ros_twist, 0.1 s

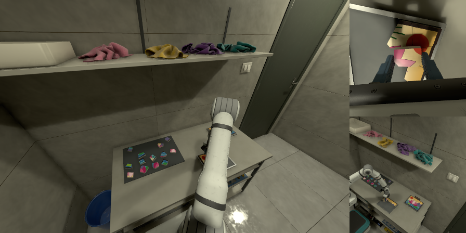R 444 -361 52, 1 0 -100, 97 26 0, 49. Base. Camera 5 115 824, 76 -32 -56, -39 -92 0

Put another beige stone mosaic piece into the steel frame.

twist: {linear: {x: -0.040, y: -0.027, z: -0.019}, angular: {x: 0.00, y: 0.00, z: -0.20}}
gripper: {position: 0.043}
cmd_vel: {linear: {x: 0.000, y: 0.000}, angular: {z: 0.00}}
